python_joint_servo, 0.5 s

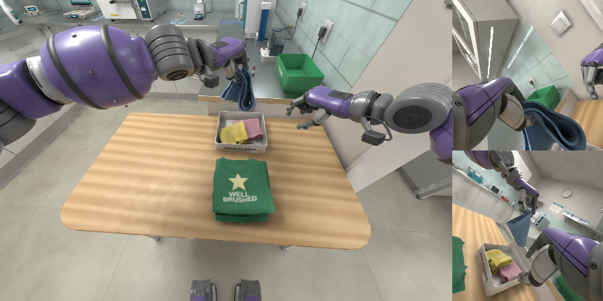R joints 72 78 -51 121 79 -28 0, 507 -204 1021, 35 27 -90, 68 59 44, 21, tips 15 22 125, 15 72 125, 7 44 74, -10 40 66. L joints 112 37 -84 105 41 -33 50, 599 -46 1102, 42 -39 -82, -60 56 -57, 1, tips 16 -35 124, 16 -57 124, 7 -45 63, -10 -43 55. Torso joints 433. Base. Head 0 52. Camera 161 0 1309, 62 0 -78, 0 -100 0
right.servo_j([1.261, 1.362, -0.890, 2.119, 1.387, -0.490, 0.002])
right.gripper.move(0.021)
right.move_thumb(0.015, 0.022, 0.125)
right.move_index(0.015, 0.072, 0.125)
right.move_middle(0.007, 0.044, 0.074)
right.move_ring(-0.010, 0.040, 0.066)
left.servo_j([1.950, 0.639, -1.465, 1.832, 0.710, -0.582, 0.879])
left.gripper.move(0.001)
left.move_thumb(0.016, -0.035, 0.124)
left.move_index(0.016, -0.057, 0.124)
left.move_middle(0.007, -0.045, 0.063)
left.move_ring(-0.010, -0.043, 0.055)
torso.move(0.433)
base.move(0.000, 0.000, 0.000)
head.move(-0.002, 0.902)

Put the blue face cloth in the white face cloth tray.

right.servo_j([0.970, 1.320, -0.707, 2.361, 0.342, -0.625, 1.011])
right.gripper.move(0.025)
right.move_thumb(0.015, 0.020, 0.125)
right.move_index(0.014, 0.074, 0.125)
left.servo_j([1.961, 0.613, -1.497, 1.717, 0.777, -0.500, 0.801])
left.gripper.move(0.000)
left.move_thumb(0.016, -0.046, 0.120)
left.move_index(0.018, -0.046, 0.120)
